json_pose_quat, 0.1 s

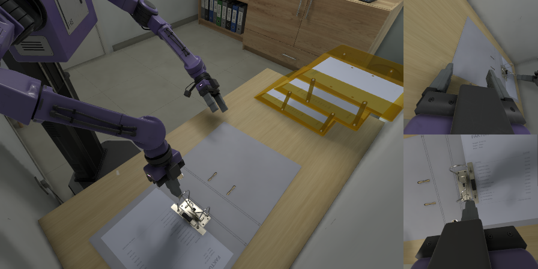R 486 -508 93, 25 -22 -94, -65 -76 0, 0. L 633 -130 78, 48 -77 -43, -51 -64 57, 80. Camera 554 -843 698, 1 68 -74, 100 0 1
{"right": {"position": [0.486, -0.508, 0.093], "rotation": [0.059, 0.923, -0.344, 0.159], "gripper": 0.000}, "left": {"position": [0.633, -0.130, 0.078], "rotation": [0.401, 0.835, -0.137, 0.351], "gripper": 0.080}}

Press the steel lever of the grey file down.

{"right": {"position": [0.475, -0.498, 0.067], "rotation": [0.057, 0.924, -0.345, 0.155]}, "left": {"position": [0.632, -0.131, 0.064]}}
